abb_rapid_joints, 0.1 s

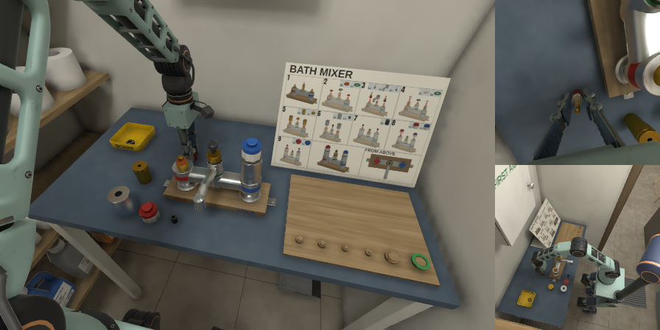R joints -9 42 -4 93 4 45 -87, 564 52 32, 0 0 -100, -100 1 0, 25. Torso joints 319. Base. Camera 62 -217 528, 69 12 -71, 19 -98 2
MoveAbsJ [-8.7,42.3,-4.3,93.2,4.0,45.0,-86.6], vmax, fine, tool0;
g_MoveTo 25.1;
Set_torso [319.1];
Set_base [0.0,0.0,0.0];

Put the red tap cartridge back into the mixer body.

MoveAbsJ [-8.7,41.6,-4.3,93.2,3.9,45.6,-86.6], vmax, fine, tool0;
g_MoveTo 0.0;
Set_base [-0.1,-0.1,0.0];
